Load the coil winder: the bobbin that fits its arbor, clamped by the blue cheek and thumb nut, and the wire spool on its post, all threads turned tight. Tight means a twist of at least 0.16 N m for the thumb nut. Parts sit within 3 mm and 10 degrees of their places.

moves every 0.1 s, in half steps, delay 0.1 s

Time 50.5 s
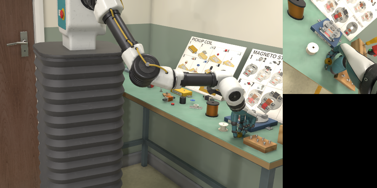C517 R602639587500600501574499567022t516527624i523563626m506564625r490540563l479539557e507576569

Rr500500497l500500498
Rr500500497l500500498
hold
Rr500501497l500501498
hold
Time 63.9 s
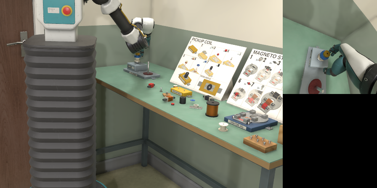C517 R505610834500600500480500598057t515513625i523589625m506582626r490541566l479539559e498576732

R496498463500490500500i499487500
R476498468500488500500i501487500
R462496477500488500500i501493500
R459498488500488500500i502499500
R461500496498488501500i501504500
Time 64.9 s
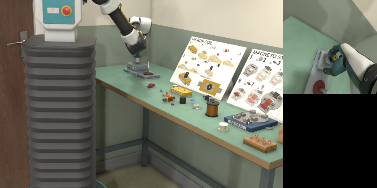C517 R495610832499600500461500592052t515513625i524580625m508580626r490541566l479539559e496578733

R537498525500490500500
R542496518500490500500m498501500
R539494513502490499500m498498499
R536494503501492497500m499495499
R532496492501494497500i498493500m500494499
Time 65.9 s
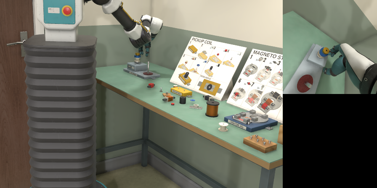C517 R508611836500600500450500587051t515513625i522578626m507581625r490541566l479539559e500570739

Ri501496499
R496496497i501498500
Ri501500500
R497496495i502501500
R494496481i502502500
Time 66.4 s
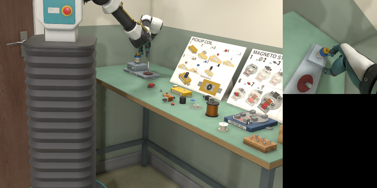C517 R508611835500600500451500587050t515513625i523577625m507581625r490541566l479539559e500570739

R491496466
R478498464i502502500
R467498468
R460498476i502505501
R456500486i501505501
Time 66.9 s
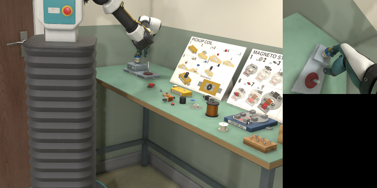C517 R504610828500600501451500587049t515513625i525579625m505576624r490541566l479539559e504573730

R453502498i499502500
R458502511i499500500m502509502
R473504526m501512503
R491504537m501513503
R513502536m500512502
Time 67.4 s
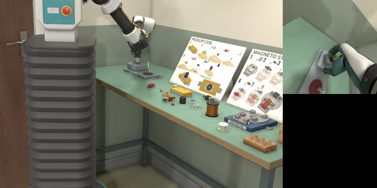C517 R496611831499600500450499587052t515513625i524580626m508580626r490541566l479539559e497576734

R531498531m499508501
R538498523m498502500
R535496515m498498500
R535494501m499494499
R533494486i498493500m500494499
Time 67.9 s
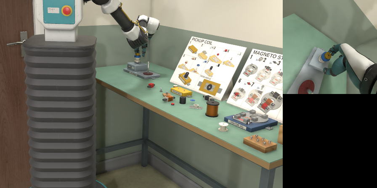C517 R504611837499600500450500587058t515513625i525587626m506585626r490541566l479539559e498571741

R521496472i498491499m500495499
R506496460i499488499
R484498459i500488499
R466498464i501491500
R458498473i502498500
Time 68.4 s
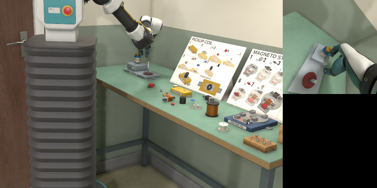C517 R506611829500600500451500587049t515513625i522575625m505580625r490541566l479539559e504572732

R456498483i502502501
R452500496i502505501m502505501
R456502508i501505501m502508502
R466502505i500504500m502511503
R476502502m501512503
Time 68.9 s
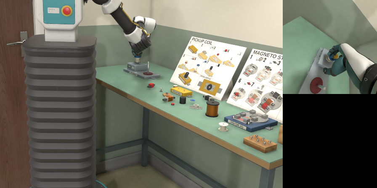C517 R496611828500600501450499587051t515513625i524579626m507579625r490541566l479539559e500576730

R485500527m500504501
R490496553m499498499
R503494555
R516494541
R515494524m500499500
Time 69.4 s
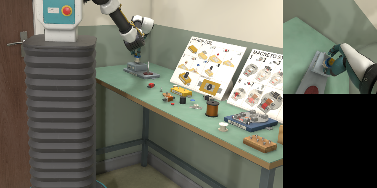C517 R496611839500600500450500587053t515513625i524581625m506581625r490541566l479539559e493574742

R508494510
R503496501
hold
hold
hold
Rt500505500i500495500m500495500
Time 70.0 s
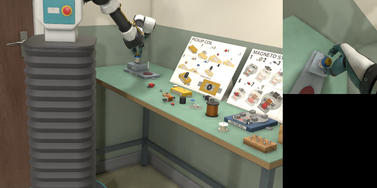C517 R497611840500600500450500587053t515513625i524581625m506581626r490541566l479539559e492573744

R499498498
Rt500505500i500495500m500495500
R499496498t500504500i500495500m500495500
Rt500504500i500495500m500495500
Rt500504500i500495500m500494500
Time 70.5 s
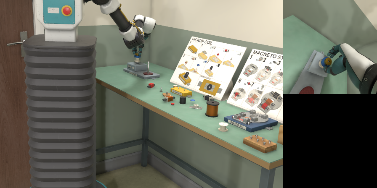C517 R498611840500600500450500587038t516520625i524572625m506572626r490541566l479539559e492573744

Rt499505500i500495500m500494500
Rt499505500i500495500m500494500
Rt500505500i500495500m500494500
Rt500506500i500495500m500494500
Rt500500499i500495500m500494500
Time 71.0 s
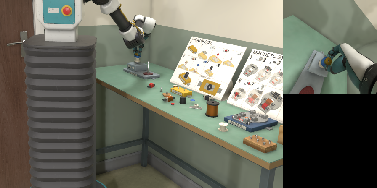C517 R498611840500600500450500587024t515525625i524565626m506564626r490541566l479539559e492573744

R497496499500502500500i500494499m500499499
R497498499500516500500t501518495i499493497m500492496r500500499l500500499
R498498496500534500500t503534488i498487495m499486493r500500497l500500497
R500496496502552499500t505540484i497486494m499483492l501500497
R499496498502562499500t505539483i497484494m499482491r500500497
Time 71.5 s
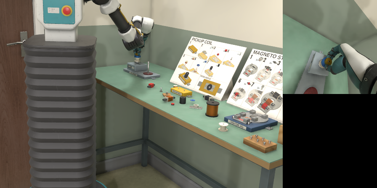C517 R498611840500600500472500596020t515527624i524562625m506563625r490541563l479539557e490577741

R499496498499566498500m499481491r500500497l501501498
R499496498499568498500t505540482i497482493m498480490l500500498
R499496498500568500500t506541481r500500497l500500498
R499496498500568500500m498479489l500500498
R500496500499568498500r500501497l500501498
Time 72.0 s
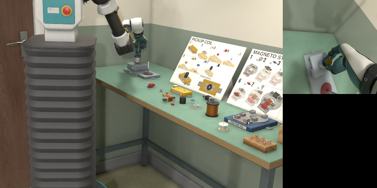C517 R498611840499600500534500594019t511528624i524562625m505563625r490541559l479540554e478583740

R502496499499568498500
R502496499499568498500t513540481m501480490r499501498l500501498
R504496498499568498500
R503494496499564498500
R498494496500556500500t517540481i496482493r500501499l500501499
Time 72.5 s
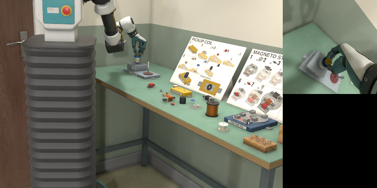C517 R498611840500600500582500558017t507529623i524561625m508561625r490542557l478541551e466581748

R497494499500540500500
R496494500500524500500t520540481m497480490r500501499
R495494498500514500500
Rt523540480i497483492m496480489
hold
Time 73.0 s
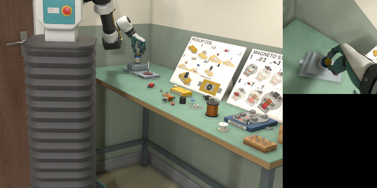C517 R499611840500600500592500539016t505530623i524560625m511561625r490543556l478542551e463579752

R496494500500502500500t525540480i496482492m494479488
hold
R494494501
R495494503501502502500i495479491m501488495
R496494505501518502500i495477490m502491496
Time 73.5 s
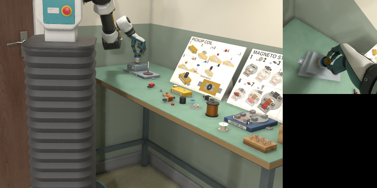C517 R498611839500600500593500538014t509531623i524563625m504556622r490543556l478542551e462579752

R494494506500536500500
R492494511503544501500t508537482i501480492m500490494
R494494515503544501500
R494494515501542502500
R494494515501538502500t513533484i497479492m499492497
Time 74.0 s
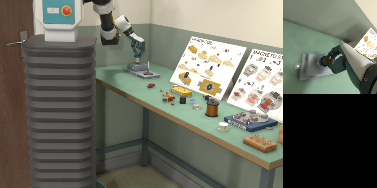C517 R499611838500600499600500501003t506538621i524562625m506550620r490543556l478542551e459572759

R494494515503524501500t514533484i496477492m499491497
R494494515503510501500
R496494514501502502500t515533484i496477491m502490495
Rt515534483i494477491m502490495
hold
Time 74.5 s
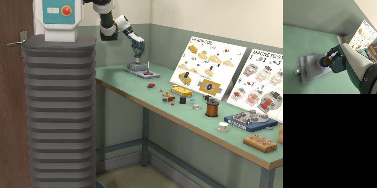C517 R499611838501600499599499488001t504539621i528560625m504549621r490543556l478542551e458569763

Rt516536482i492477491m501488494
Rt514534484i493479492
R494494519t512520493i498488496m498499499r500499502l500499501
Rt509490503i503510500m502524504r500498507l501498505
R493492517t507466503i501523500m501537504r500498506l501497506
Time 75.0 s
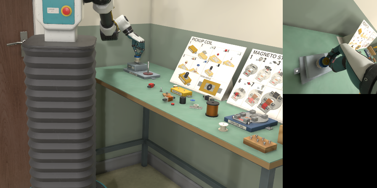C517 R498611838501600499599499488004t504539622i524563626m506554623r490541558l478541552e458568763

Rt509460502i502528499m500535503l501498506
Rt510465498i500522498m499523499r500500502
R499494498t505488499i499510499m499510499r500500502l500500503
R501478490500498500500t502500500r500500502
R505468484500494500500t501505501r500500502
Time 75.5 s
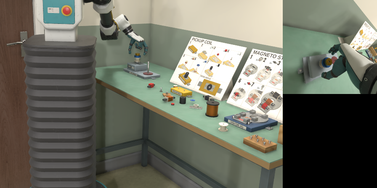C517 R498609840500600500599500489078t515499624i524592625m506592625r490540564l479539559e459568763

R515478469500482500500t500503500r500500502
R526492452500472500500m500499500
R537502434500464500500t499500500
R542506427501458502500
R539506430500460500500
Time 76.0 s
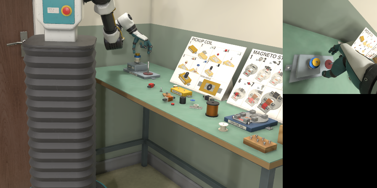C517 R506608826500600500599500517074t515502624i523592626m506591625r490540566l478539560e469582745

R533504443500466500500
R523502458500476500500
R511500474500484500500
R504498486
R502498495500496500500
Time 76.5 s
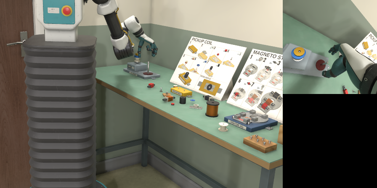C517 R512609817500600500593500536074t515502624i523592626m506591625r490540566l478539560e480586731

R501498497
hold
R499496498
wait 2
B500500499
B499499493
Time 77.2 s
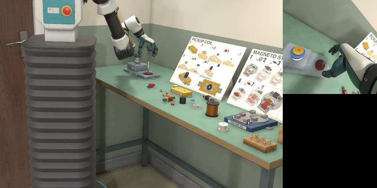C517 R513609816500600500593500537074t515502624i523592626m506591625r490540566l478539560e481586730

B498498480
B497497465
B496495452
B494494442
B493494435
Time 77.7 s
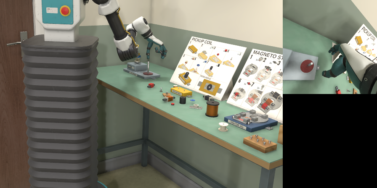C517 R531609798500600500597500523074t515502624i523592626m506591625r490540566l478539560e488586718

B493494429
B493493426
B493493428
B494494433
B495494441
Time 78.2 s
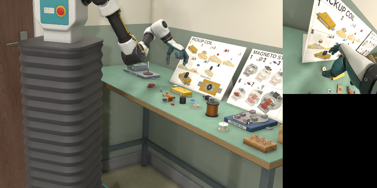C517 R558609759500600500600500497074t515502624i523592626m506591625r490540566l478539560e495586693

B495495450
B496497463
B498498477
B499499490
B500499490
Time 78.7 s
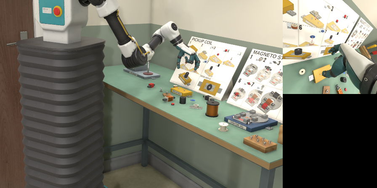C517 R566609738500600501599500485074t515502624i523592626m506591625r490540566l478539560e495586681

B500497479
B499495465
B498493452
B498492441
B497491433
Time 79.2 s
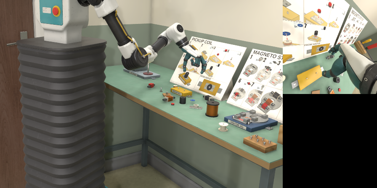C517 R575609713500600500595500470074t515502624i523592626m506591625r490540566l478539560e496586667

B497491429
B497491428
B497491431
B498491436
B498492443
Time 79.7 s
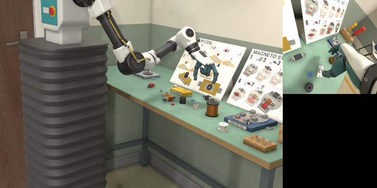C517 R580609667500600500584500447074t515502624i523592626m506591625r490540566l478539560e492586643

B498494453
B499496467
B500498482
hold
hold
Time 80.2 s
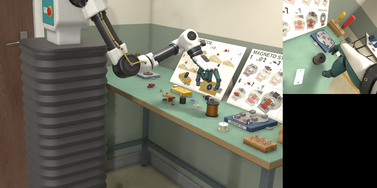C517 R578609648500600500578500438074t515502624i523592626m506591625r490540566l478539560e488586633

hold
hold
hold
hold
hold
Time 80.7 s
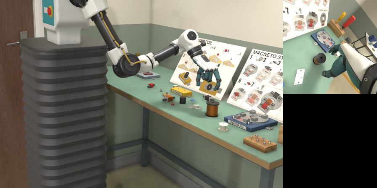C517 R579609648500600500578500438074t515502624i523592626m506591625r490540566l478539560e488586633

R510510497
R522526495
R531540490
R531546490
R521540493
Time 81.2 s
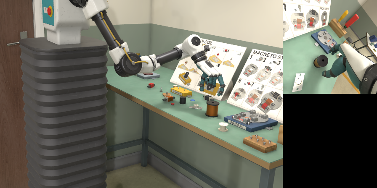C517 R585617646500600500578500438074t515502624i523592626m506591625r490540566l478539560e491585634

R508526498499498498500
R498514501
R496506500
hold
hold
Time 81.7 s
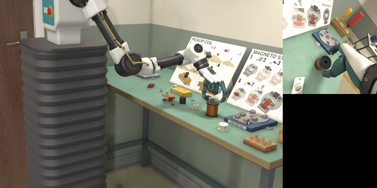C517 R586622646500600500579500438074t515502624i523592626m506591625r490540566l478539560e490585635

hold
R498510501500502500500t500505500i500496500m500495500
R498524501
R498532501t500505500i500496500m500495500
R498534501t500505500i500496500m500495500
R498526501t500505500i500496500m500495500
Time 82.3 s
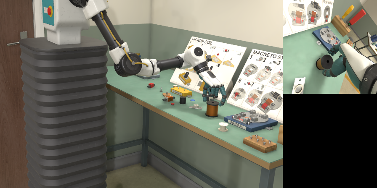C517 R586628646500600500578500438064t515507624i523587626m506586625r490540566l478539560e490586636

R496516502t500504500i500496500m500495500
R496506500t500504500i500496500m500495500
R497502499t500504500i500496500m500495500
Rt500504500i500495500m500495500
Rt500504500i500495500m500495500
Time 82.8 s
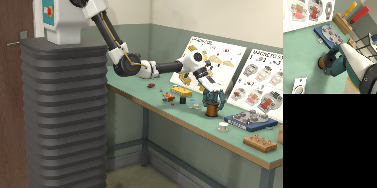C517 R586632646500600500578500438051t515513624i523581626m506578626r490540566l478539560e489586636

Rt500499500i500495500m500495500
Ri500495500m500495500
Ri500494500m500499500
Rt500502500i500499500m500499499
Rt500510499i500496499m500496498r500500499l500500499
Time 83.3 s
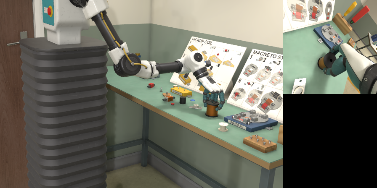C517 R586632646500600500578500438046t515512624i524574626m506573626r490540566l478539560e489586636

Rt501518497i499493498m500492497r500500497l501500497
Rt501521497i499490498m500490497
Ri499490498m500490497r500500497l501501497
R497492504t501520497i499488498m500488497r500500497l501500497
R498474508500498500500l500500498
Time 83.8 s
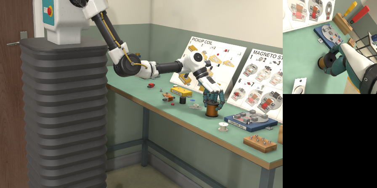C517 R586632646500600500578500438042t515516624i524574625m506573625r490540562l479540556e489586637

R498452517500494500500r500500497l500500498
R496444539500484500500
R493448566500474500500t501521496i498490498m500489497r500501497l500501498
R492452593500462500500
R491452612500456500500
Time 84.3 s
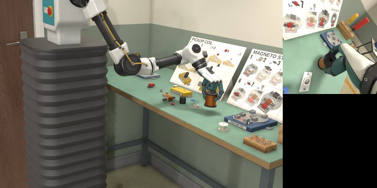C517 R585621660499600500589500454042t515515624i524573625m506572626r490541558l479540553e489587643

R490452619501452497500r500501498l500501498
R489450622501450497500
R489450622500450500500
R489450622502452499500r499502499l500501500
R489452622502452499500
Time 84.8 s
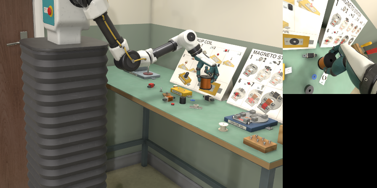C517 R583610693500600500600500498042t515515624i524573625m506572626r490542556l478541551e488584662

R490452619500452500500
R491456605500458500500
R491462587502466499500
R492472559502476499500
R494480535503486501500
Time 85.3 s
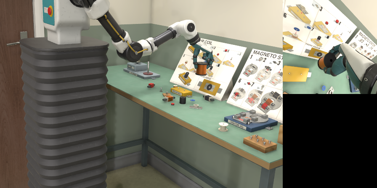C517 R582601718501600499595500533042t515515624i524573625m506572626r490543556l478542551e490577677

R496486518503492501500
R496490509500496500500
hold
R497492504
hold
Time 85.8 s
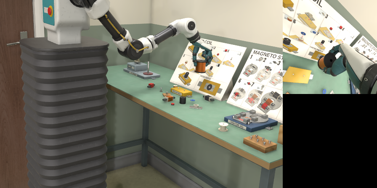C517 R582600721500600500593500536042t515515624i524573625m506572626r490543556l478542551e491575679

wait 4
R496494497
hold
hold
hold
B500500503
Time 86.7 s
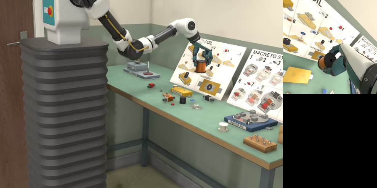C517 R582600721500600500593500536042t515515624i524573625m506572626r490543556l478542551e491576678

B500500511
B500500523
B500500535
B499500546
R496492502 B499501556
